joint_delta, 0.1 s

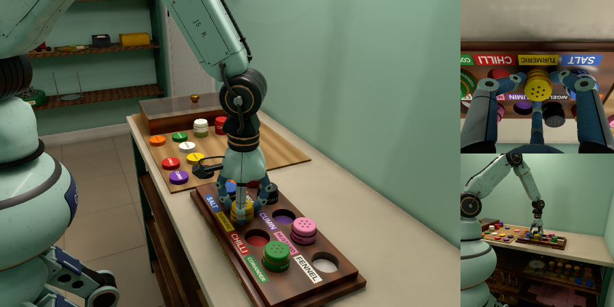R joints 31 35 108 8 31 -98, 392 -253 54, 1 0 -100, 50 87 0, 43, tips 0 -28 146, 26 15 146, -26 14 146. Torso joints 281. Base. Camera 136 -768 494, 36 81 -47, 91 -40 0

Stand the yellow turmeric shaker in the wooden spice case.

R500498500499502501506t500496500i504502500m497502500
